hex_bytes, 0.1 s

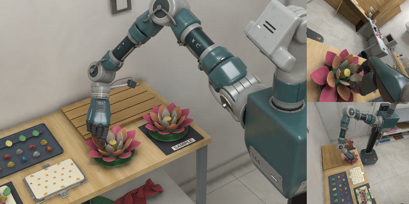R -216 966 1188, -15 99 -3, 6 -2 -100, 14, tips 15 26 124, 16 67 125, 6 44 65, -10 42 58, -22 41 52. Base. Camera 1035, -3 57 82, 100 5 0

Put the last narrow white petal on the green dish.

80480D80C7F07EA7E5FFF800800800800800800800800800800800800800800800800800800
